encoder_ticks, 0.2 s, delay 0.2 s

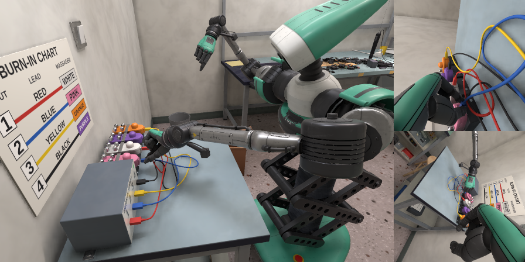R joints 150 104 -83 115 121 -96 -53, 375 -401 242, 40 -14 -90, 34 94 1, 11, tips 15 28 124, 15 66 126, 7 43 74, -10 40 66, -21 39 59. L joints 125 32 -113 92 97 -20 -50, 674 -10 56, 72 -7 -69, 9 100 -1, 0, tips 14 -38 124, 17 -57 127, 6 -45 63, -10 -43 57, -22 -42 52. Torso joints 120. Base. Camera 637 606 489, -19 -85 -49, -97 24 -4
3760,3229,1104,3357,3424,952,1443,11,15,28,124,15,66,126,7,43,74,-10,40,66,-21,39,59,3476,2413,758,3095,3146,1821,1482,0,14,-38,124,17,-57,127,6,-45,63,-10,-43,57,-22,-42,52,120,0,0,2048

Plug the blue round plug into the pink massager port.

3759,3226,1102,3355,3422,954,1443,11,15,28,124,15,66,126,7,43,74,-10,40,66,-21,39,59,3462,2407,768,3072,3159,1818,1458,0,20,-67,111,22,-25,112,6,-45,64,-10,-43,56,-22,-42,51,120,0,0,2048
